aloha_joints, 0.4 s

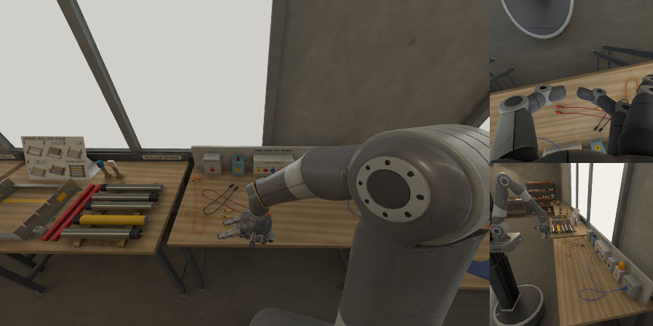R joints -6 14 28 132 -15 39 -61, 387 226 201, 0 8 -100, 3 100 8, 18, tips 0 -21 158, 30 124 158, 0 20 160, -30 122 159. Torso joints 869. Base. Camera 23 175 899, 75 17 -64, 22 -98 0
[-0.112, 0.249, 0.481, 2.296, -0.268, 0.678, -1.065, 0.12, 0.000, -0.021, 0.158, 0.030, 0.124, 0.158, 0.000, 0.020, 0.160, -0.030, 0.122, 0.159, 0.869, 0.000, 0.000, 0.000]

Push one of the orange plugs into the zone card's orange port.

[-0.110, 0.249, 0.481, 2.295, -0.267, 0.678, -1.067, 0.12, 0.000, -0.021, 0.158, 0.030, 0.125, 0.157, 0.000, 0.019, 0.160, -0.030, 0.126, 0.156, 0.869, 0.011, 0.001, 0.191]
